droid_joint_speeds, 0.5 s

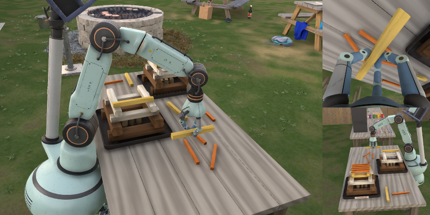R joints 33 3 106 8 61 -113, 364 -219 127, 0 -1 -100, 24 97 -1, 15, tips 0 -23 147, 7 9 142, -8 9 142. Torso joints 80. Base. Camera -246 -858 763, 49 70 -52, 82 -57 2

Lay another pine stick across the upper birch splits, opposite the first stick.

[-0.39, -0.47, 0.26, -0.09, 0.15, 0.46, 1.00, 0.000, 0.000, 0.000, 0.005, 0.001, 0.002, -0.003, 0.000, 0.001, 0.000, 0.000, 0.000, 0.000]
